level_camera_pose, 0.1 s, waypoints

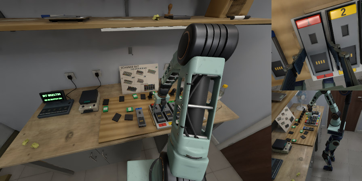R 183 622 448, 0 100 0, 98 0 20, 67. Base. Camera 703, 0 67 75, 100 0 0
R546656362500600500598500520067 B500500500

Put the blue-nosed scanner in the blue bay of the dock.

R545651362500600500598500520072
